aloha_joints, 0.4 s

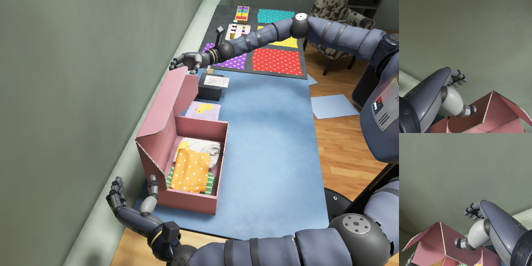R joints 90 34 -108 60 45 24 140, 768 -115 1072, 17 99 -3, 99 -17 0, 64, tips 15 7 124, 21 86 126, 4 87 125, -13 86 122, -28 89 109. L joints 89 45 -115 37 34 47 158, 766 365 1071, 31 -95 -3, -95 -31 0, 64, tips 15 -7 124, 21 -86 125, 4 -86 125, -13 -87 122, -27 -89 109. Torso joints 654. Base. Camera 551 648 1588, 14 -66 -73, -98 -19 -1
[1.549, 0.783, -2.009, 0.645, 0.597, 0.828, 2.758, 0.66, 0.015, -0.007, 0.124, 0.021, -0.086, 0.125, 0.004, -0.086, 0.125, -0.013, -0.087, 0.122, -0.027, -0.089, 0.109, 1.563, 0.602, -1.886, 1.052, 0.793, 0.411, 2.436, 0.67, 0.015, 0.007, 0.124, 0.021, 0.086, 0.126, 0.004, 0.087, 0.125, -0.013, 0.086, 0.122, -0.028, 0.089, 0.109, 0.654, 0.000, 0.000, 0.000]

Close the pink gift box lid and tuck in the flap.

[1.549, 0.783, -2.009, 0.649, 0.597, 0.824, 2.756, 0.71, 0.015, -0.005, 0.124, 0.021, -0.089, 0.125, 0.004, -0.089, 0.125, -0.013, -0.090, 0.122, -0.027, -0.092, 0.108, 1.560, 0.596, -1.884, 1.046, 0.794, 0.410, 2.435, 0.72, 0.015, 0.004, 0.124, 0.021, 0.089, 0.126, 0.004, 0.090, 0.125, -0.013, 0.090, 0.122, -0.028, 0.089, 0.109, 0.654, 0.000, 0.000, 0.000]
